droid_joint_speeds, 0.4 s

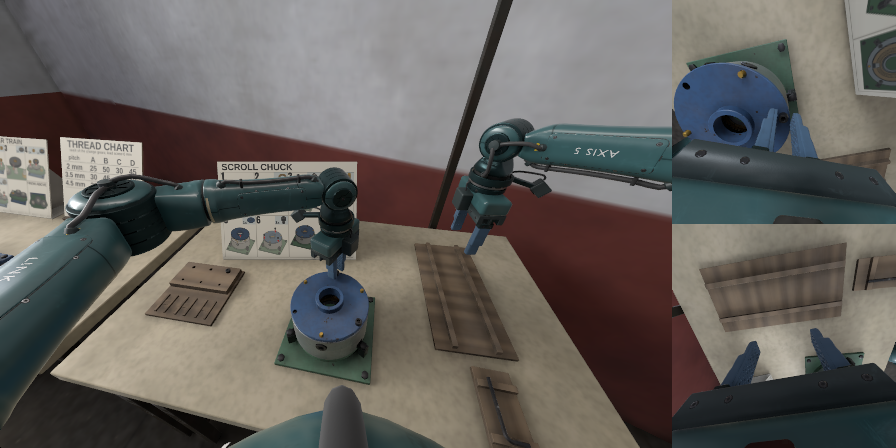R joints 115 46 -118 89 -73 82 -50, 508 -272 201, 0 0 -100, -100 4 0, 71. L joints 89 14 -93 85 89 -87 127, 474 10 125, 0 0 -100, 83 -56 0, 20. Torso joints 432. Base. Camera 116 2 525, 80 2 -60, 2 -100 0

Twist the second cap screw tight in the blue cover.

[-0.02, 0.01, 0.03, 0.00, -0.01, 0.02, 0.00, 0.35, -0.01, 0.00, 0.02, -0.01, -0.01, -0.02, 0.81, 1.00, -0.002, 0.000, 0.000, 0.000]
